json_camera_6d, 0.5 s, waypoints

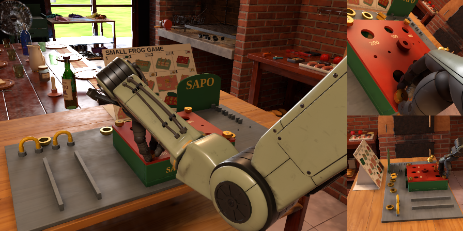R -61 96 818, -3 92 40, 60 -30 74, 15, tips 13 39 148, 31 74 150, 8 71 148, -14 52 67. Base. Camera 522, 3 -92 -39
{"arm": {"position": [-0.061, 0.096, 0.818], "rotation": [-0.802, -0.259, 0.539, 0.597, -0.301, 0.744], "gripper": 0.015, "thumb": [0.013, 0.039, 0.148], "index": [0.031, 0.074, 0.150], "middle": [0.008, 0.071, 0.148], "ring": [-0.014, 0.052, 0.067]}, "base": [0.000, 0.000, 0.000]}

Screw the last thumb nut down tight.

{"arm": {"position": [-0.063, 0.095, 0.818], "rotation": [-0.767, -0.275, 0.580, 0.641, -0.287, 0.712], "gripper": 0.000, "thumb": [0.023, 0.055, 0.143], "index": [0.030, 0.065, 0.147], "middle": [0.008, 0.066, 0.146], "ring": [-0.014, 0.051, 0.067]}, "base": [0.000, 0.000, 0.000]}
